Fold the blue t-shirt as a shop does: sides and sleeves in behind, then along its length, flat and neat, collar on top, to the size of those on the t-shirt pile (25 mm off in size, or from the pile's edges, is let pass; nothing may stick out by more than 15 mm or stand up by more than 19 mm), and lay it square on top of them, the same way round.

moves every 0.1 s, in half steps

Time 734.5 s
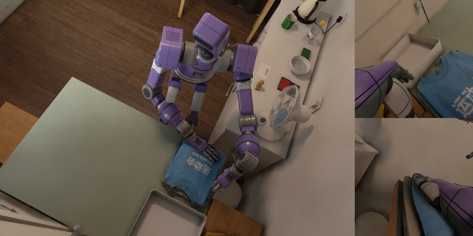C565 R613906377535589472570455444029t556604574i526643597m504653602r482645597e529872457 L618849325508599508571488570096t516512623i521396625m504393625r487393622e655831397

hold
Ri501499502m501499501
Rt499500500r500495506
hold
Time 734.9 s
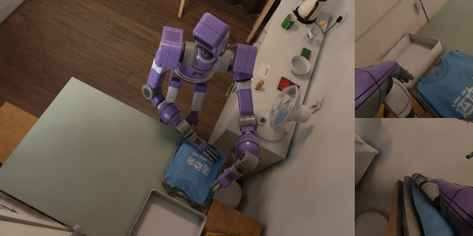C565 R613906377535589472570455444029t556604574i527644597m505653602r482645597e529872458 L618849325508599508571488570096t516512623i521396625m504393625r487393622e655831397

Rr500494507
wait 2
Rm500500501r501494507
Ri500499501
hold
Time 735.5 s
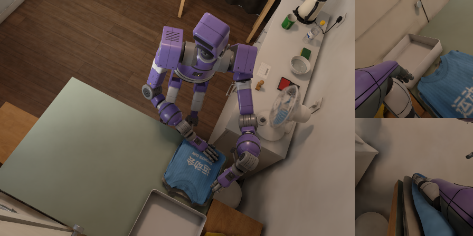C565 R613906377535589472570455444030t555604574i527643597m505654602r482645597e529873458 L618849325508599508571488570096t516512623i521396625m504393625r487393622e655831397

hold
Rm500499500
hold
Ri500499500
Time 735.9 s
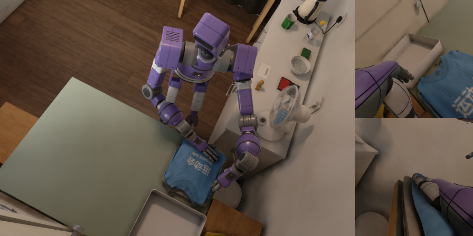C565 R613906377535589471570455444029t555604574i527643597m505653602r482645598e529873458 L618849325508599508571488570096t516512623i521396625m504393625r487393622e655831397

Rm500500499
R499498502505498503500r500493506
R497480503507498506500i501499501m499500500
R498464501507500506500
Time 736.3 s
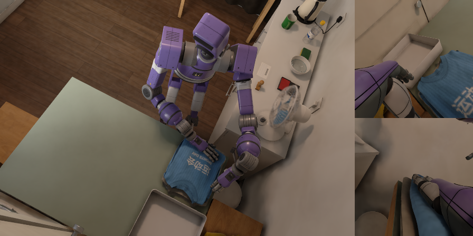C565 R612904377533591474571458444029t555604574i527643597m504653601r482641601e529872457 L618849325508599509571488570096t516512623i521396625m504393625r487393622e655831397

R499456502507500506500i501500500m500500501r501497503
R489442501510504509500i500501500e495492478
R475426500514508516500r500503497e487486462
R465414499520512520500r500505495
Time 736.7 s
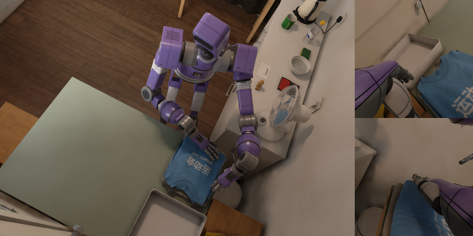C565 R609890377524595480572469438029t555604574i527644597m504653602r483640602e528871453 L618849325508599508571488570096t516512623i521396625m504393625r487393622e655831397

R465412501521512522500i499500500e501480442
R465410501519512522500r500503497e491466423
R463410499519512522500e493458416
R473436499516508517500
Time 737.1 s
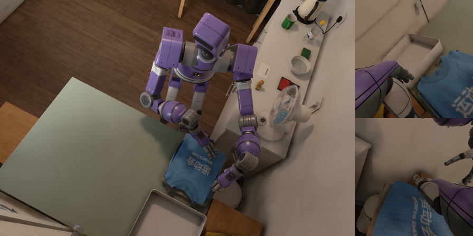C565 R600872378509599492569488428029t555604574i527644597m504653602r483644598e527865439 L618849325508599508571488570096t516512623i521396625m504393625r487393622e655831397

R487468501508504508500
hold
hold
hold
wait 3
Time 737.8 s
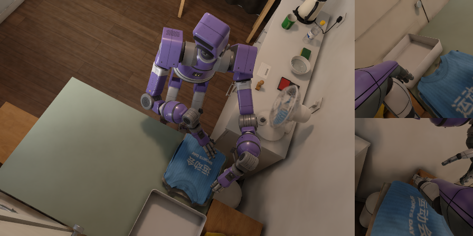C565 R600871378506600494568491428029t555604574i527644597m504653602r483644598e528863435 L618849325508599508571488570096t516512623i521396625m504393625r487393622e655831397

hold
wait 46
R496498501
R467490502503506503500
R433480503505512503500
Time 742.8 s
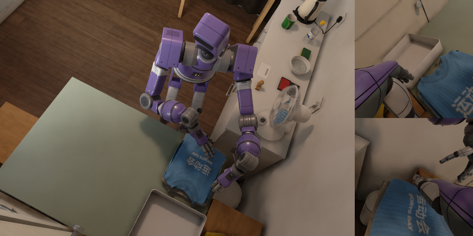C565 R595869378505600495566493426029t555604574i527644597m504653602r483644598e526863435 L619849325508599508571488570096t516512623i521396625m504393625r487393622e655831397

R418472504505514503500
R414472505507514506500
R416472505507514506500
R422474505507514506500
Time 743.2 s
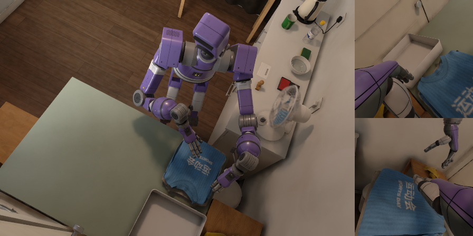C565 R577863380501600499558498419029t555604574i527644597m504653602r483644598e517860437 L619849325508599508571488570096t516512623i521396625m504393625r487393622e655831397

R450484503
hold
hold
hold
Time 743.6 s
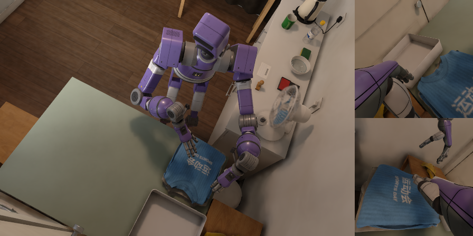C565 R573862380500600500557500418029t555604574i526644597m504653602r483644598e513859437 L619849325508599508571488570096t516512623i521396625m504393625r487393622e655831397

hold
hold
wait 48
R466492495502508501500
R432484493502514501500
